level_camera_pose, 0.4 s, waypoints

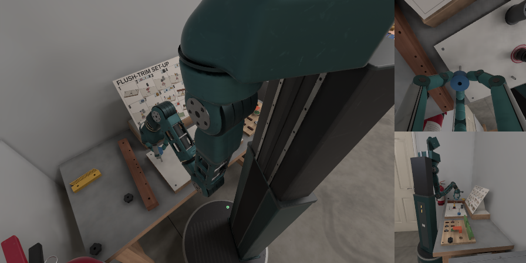R -196 614 478, -1 100 0, 95 1 -32, 30, tips 0 -23 152, 20 12 152, -20 12 152. Base. Camera 709, -3 72 69, 100 5 0
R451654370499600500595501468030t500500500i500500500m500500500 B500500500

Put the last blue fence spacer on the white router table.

R451663370499600500595501468015t500515493i483488491m517488490
